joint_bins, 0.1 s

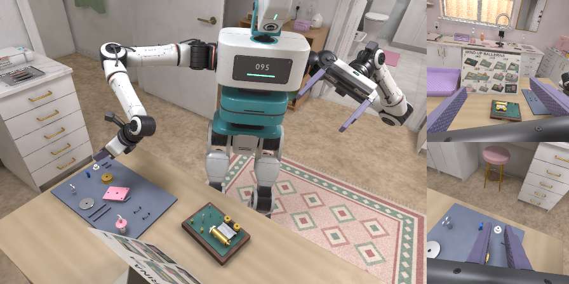R joints 103 65 -121 104 -118 108 142, 382 -543 899, -18 -71 -68, -97 25 0, 26. L joints 50 57 -12 139 -105 68 44, 450 132 1192, 72 -63 -30, -56 -77 29, 128. Torso joints 332. Base. Camera 1086 -131 1562, -78 -2 -62, -7 100 6

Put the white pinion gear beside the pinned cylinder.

126 130 126 127 124 126 129 53 128 128 128 128 128 128 128 255 128 128 128 128
